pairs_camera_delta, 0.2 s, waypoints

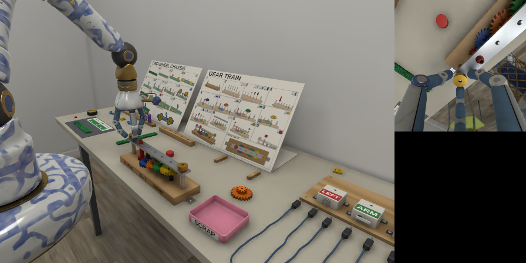R -215 7 840, 0 93 37, -59 30 -75, 33, tips 0 -25 147, 21 12 147, -21 12 147. Base. Camera 415, 1 -93 -37

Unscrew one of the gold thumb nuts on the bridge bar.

position x=+0 y=+0 z=+0 rotation rx=-0.1 ry=-0.4 rz=-0.2 grip=-11 thumb thumb_x=+0 thumb_y=+5 thumb_z=+0 index index_x=-5 index_y=-3 index_z=+0 middle middle_x=+5 middle_y=-3 middle_z=+0 | base forward=+0 left=+0 turn_left=+0.0
